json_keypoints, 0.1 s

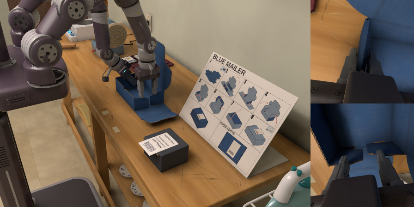R 462 -135 78, 1 0 -100, 100 2 1, 54. L 483 68 35, 59 0 -81, 2 -100 1, 23. Base. Camera -54 -1175 724, 40 76 -52, 88 -47 0
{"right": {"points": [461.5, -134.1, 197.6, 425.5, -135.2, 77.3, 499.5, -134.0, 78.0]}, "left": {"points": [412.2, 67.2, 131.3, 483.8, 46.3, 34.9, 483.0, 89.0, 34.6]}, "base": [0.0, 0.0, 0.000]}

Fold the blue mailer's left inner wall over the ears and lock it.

{"right": {"points": [461.4, -134.9, 193.7, 425.4, -135.8, 73.3, 499.7, -134.7, 74.0]}, "left": {"points": [412.9, 69.8, 130.2, 484.8, 55.4, 33.9, 483.9, 88.0, 33.9]}, "base": [-0.1, 0.0, 0.000]}
